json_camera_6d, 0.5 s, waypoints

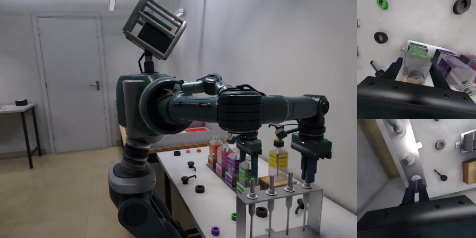R 376 168 763, 4 98 21, -20 -20 96, 11. L 271 193 1017, 5 98 21, -26 -19 95, 71. Base. Camera 524, -4 -98 -21
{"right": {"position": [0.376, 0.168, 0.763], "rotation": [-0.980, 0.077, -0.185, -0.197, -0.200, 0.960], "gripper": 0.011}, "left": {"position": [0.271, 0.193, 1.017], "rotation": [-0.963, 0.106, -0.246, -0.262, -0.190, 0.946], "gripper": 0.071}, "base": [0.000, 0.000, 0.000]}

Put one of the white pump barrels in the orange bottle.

{"right": {"position": [0.375, 0.123, 0.753], "rotation": [-0.980, 0.076, -0.185, -0.197, -0.200, 0.960], "gripper": 0.000}, "left": {"position": [0.269, 0.147, 1.007], "rotation": [-0.963, 0.106, -0.247, -0.263, -0.189, 0.946], "gripper": 0.070}, "base": [0.000, 0.000, 0.000]}
